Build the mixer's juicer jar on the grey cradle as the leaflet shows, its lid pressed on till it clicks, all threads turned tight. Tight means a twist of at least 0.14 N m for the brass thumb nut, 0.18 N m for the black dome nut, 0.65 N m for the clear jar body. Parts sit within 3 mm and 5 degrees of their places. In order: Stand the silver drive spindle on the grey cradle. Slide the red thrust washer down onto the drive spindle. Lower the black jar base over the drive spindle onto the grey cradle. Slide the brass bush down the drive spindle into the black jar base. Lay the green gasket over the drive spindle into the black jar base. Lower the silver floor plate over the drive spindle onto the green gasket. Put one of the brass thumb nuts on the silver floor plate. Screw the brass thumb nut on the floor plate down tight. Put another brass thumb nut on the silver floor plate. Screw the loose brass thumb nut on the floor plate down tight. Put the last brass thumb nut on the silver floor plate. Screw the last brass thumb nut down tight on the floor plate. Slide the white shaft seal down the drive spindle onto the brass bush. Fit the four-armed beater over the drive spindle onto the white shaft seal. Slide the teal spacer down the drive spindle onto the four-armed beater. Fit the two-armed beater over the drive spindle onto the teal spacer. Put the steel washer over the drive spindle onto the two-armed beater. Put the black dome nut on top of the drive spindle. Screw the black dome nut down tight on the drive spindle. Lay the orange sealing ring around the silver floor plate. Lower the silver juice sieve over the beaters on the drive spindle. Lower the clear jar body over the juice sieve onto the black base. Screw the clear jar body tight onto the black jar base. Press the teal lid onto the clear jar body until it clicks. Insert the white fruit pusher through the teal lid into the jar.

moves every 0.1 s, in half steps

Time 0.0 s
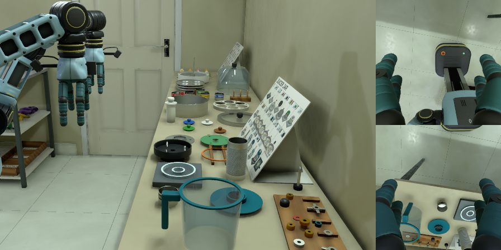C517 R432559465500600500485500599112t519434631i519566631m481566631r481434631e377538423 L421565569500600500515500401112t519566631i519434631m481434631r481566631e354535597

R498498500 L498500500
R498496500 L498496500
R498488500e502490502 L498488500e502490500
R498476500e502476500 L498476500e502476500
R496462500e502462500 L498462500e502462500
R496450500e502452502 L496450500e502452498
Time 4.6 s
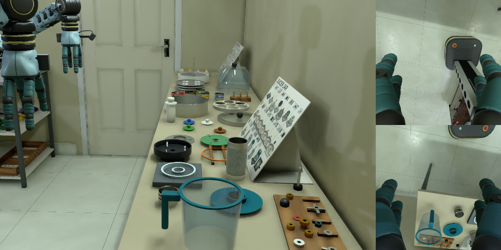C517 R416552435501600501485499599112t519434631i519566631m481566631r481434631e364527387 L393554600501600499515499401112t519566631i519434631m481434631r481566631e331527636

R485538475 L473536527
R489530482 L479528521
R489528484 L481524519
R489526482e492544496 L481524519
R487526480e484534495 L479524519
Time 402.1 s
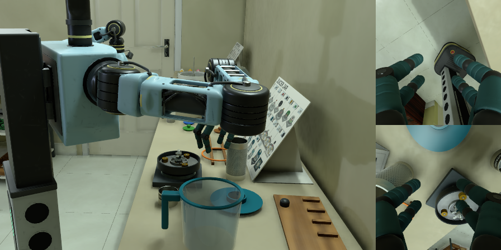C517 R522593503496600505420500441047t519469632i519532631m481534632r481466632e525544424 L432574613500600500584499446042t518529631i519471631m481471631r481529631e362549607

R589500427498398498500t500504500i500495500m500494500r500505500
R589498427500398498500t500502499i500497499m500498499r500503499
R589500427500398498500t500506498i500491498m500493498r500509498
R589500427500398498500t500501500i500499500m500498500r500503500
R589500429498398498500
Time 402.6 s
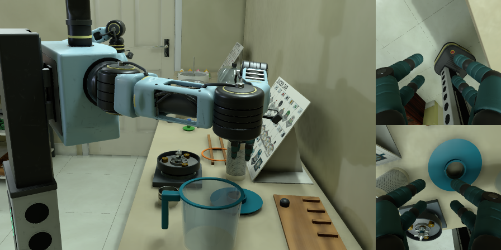C517 R539593490494600502471500404034t519475630i519525630m481526631r481474631e521543415 L432574613500600500584500446042t518529631i519471631m481471631r481529631e362549607

R589500429498398498500
R588504431500400498500m500501500r500499500
R584518434500406498500
R574540442500416498500
R557562453500432498500
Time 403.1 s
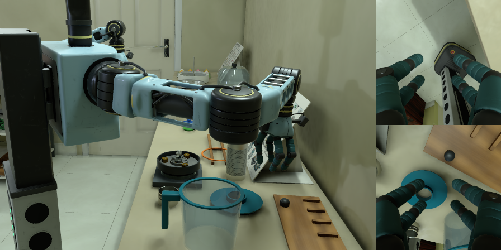C517 R558596476494600498544501410037t519473631i519527631m481527631r481473631e519544412 L432574613500600500584500446042t518529631i519471631m481471631r481529631e362549607

R540582466499452496500
R523584478499470496500
R510574490
R505556497500494498500e501510504
R500538500e503502505
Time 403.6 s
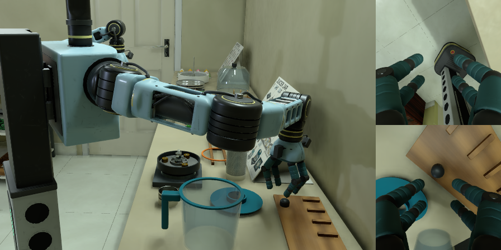C517 R564610471496600497562500422037t519473631i519527631m481527631r481473631e519548413 L433574613500600500584500446042t518529631i519471631m481471631r481529631e362549607

R498524500
hold
hold
hold
hold
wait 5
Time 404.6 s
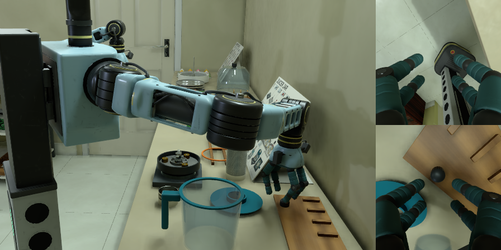C517 R564614471496600497563500422037t519473631i519527631m481527631r481473631e519548413 L432574613500600500584500446042t518529631i519471631m481471631r481529631e362549607

R498512500
R500526500
R500534500
R500534500
R498528500
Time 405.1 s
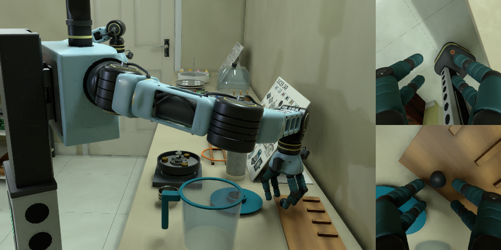C517 R564619471496600497563500422037t519473631i519527631m481527631r481473631e520549414 L433574613500600500584500446042t518529631i519471631m481471631r481529631e362549607

R498520500
R498512500
hold
hold
Rt500506500i500495500m500495500r500505500
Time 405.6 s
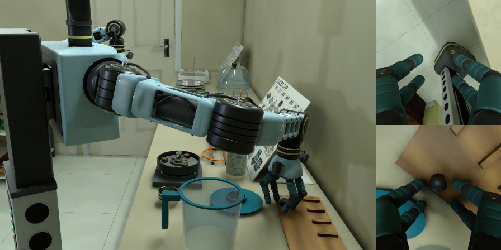C517 R564622471496600497563500422037t519473631i519527631m481527631r481473631e520550414 L432574613500600500584500446042t518529631i519471631m481471631r481529631e362549607

hold
Rt500506500i500495500m500495500r500505500
Rt500506500i500495500m500495500r500505500
Rt500506500i500495500m500495500r500505500
Rt500506500i500495500m500495500r500505500
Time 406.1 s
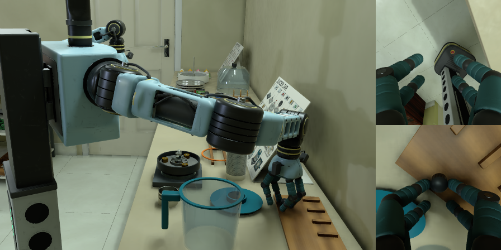C517 R564622471496600497563500422022t519482632i519520632m481519631r481481631e520550414 L432574613500600500584500446042t518529631i519471631m481471631r481529631e362549607

Rt500501500i500499500m500495500r500505500
Rm500495500r500505500
Rm500495500r500505500
Rt500500499i500499499m500495500r500505500
Rm500495500r500505500
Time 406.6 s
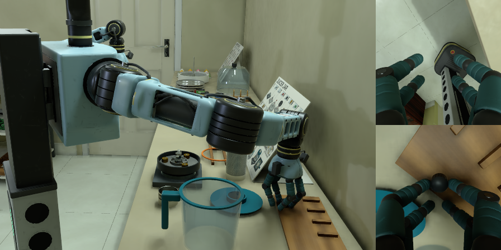C517 R564622471496600497563500422023t519482631i519521631m481512631r481488631e520550414 L432574613500600500584500446042t518529631i519471631m481471631r481529631e362549607

Rm500495500r500505500
Rm500495500r500505500
Rm500495500r500505500
Rm500495500r500505500
Rt500505498i500493498m500494497r500505497
Rt500509496i500485495m500488493r500512493
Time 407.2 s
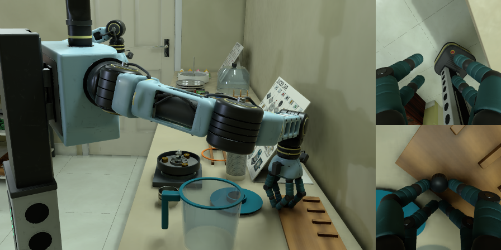C517 R564622471496600497563500422023t519482631i519521631m481507632r481493632e520550414 L432574613500600500584500446042t518529631i519471631m481471631r481529631e362549607

Rt500513495i500479492m500482489r500517489
Rr500517491
R498492498m500484491
R498484498
R498474500
